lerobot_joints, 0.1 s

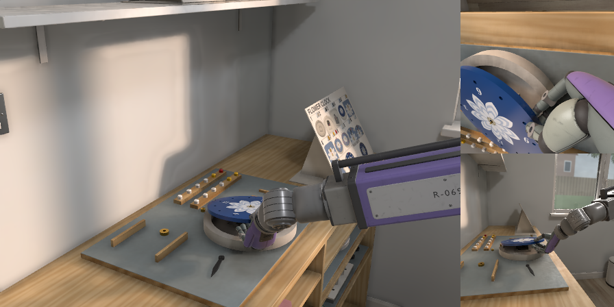R joints -15 71 29 -51 -51 -105, 655 -11 98, 80 -60 -9, -11 -1 -99, 4, tips 15 41 120, 21 61 122, 4 58 124, -12 57 117, -28 55 107. Torso joints 692. Base. Camera 139 887 650, 51 -79 -34, -84 -55 1
{"j1.pos": -14.5, "j2.pos": 71.0, "j3.pos": 29.1, "j4.pos": -50.9, "j5.pos": -51.3, "j6.pos": -104.6, "grip.pos": 4, "thumb_x.pos": 15.4, "thumb_y.pos": 40.8, "thumb_z.pos": 120.3, "index_x.pos": 20.5, "index_y.pos": 60.5, "index_z.pos": 122.3, "middle_x.pos": 4.2, "middle_y.pos": 58.3, "middle_z.pos": 123.8, "ring_x.pos": -12.4, "ring_y.pos": 57.3, "ring_z.pos": 117.0, "little_x.pos": -27.9, "little_y.pos": 55.2, "little_z.pos": 107.3, "t1.pos": 692.4, "forward.pos": 0.0, "left.pos": 0.0, "turn_left.pos": 0.0}

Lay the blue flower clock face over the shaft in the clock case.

{"j1.pos": -14.3, "j2.pos": 71.0, "j3.pos": 30.8, "j4.pos": -49.2, "j5.pos": -51.4, "j6.pos": -105.1, "grip.pos": 0, "thumb_x.pos": 18.6, "thumb_y.pos": 75.5, "thumb_z.pos": 97.5, "index_x.pos": 19.9, "index_y.pos": 36.2, "index_z.pos": 112.4, "middle_x.pos": 5.2, "middle_y.pos": 37.3, "middle_z.pos": 111.9, "ring_x.pos": -12.4, "ring_y.pos": 57.2, "ring_z.pos": 117.0, "little_x.pos": -27.8, "little_y.pos": 55.1, "little_z.pos": 107.5, "t1.pos": 692.5, "forward.pos": 0.0, "left.pos": 0.0, "turn_left.pos": 0.0}
